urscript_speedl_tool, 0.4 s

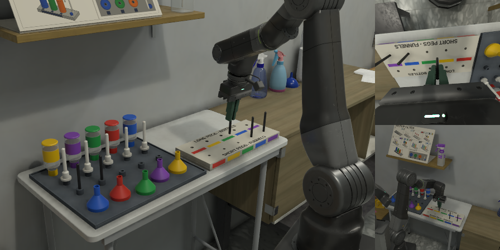R 153 512 1289, -10 99 10, -72 0 -70, 7. Base. Camera 641, 1 39 92, 100 -2 0

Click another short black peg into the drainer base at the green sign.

speedl(in_tool([0.024, -0.081, 0.016, 0.00, 0.00, 0.00]), a=5)
rq_move(255)
set_base([0.000, 0.000, 0.000])
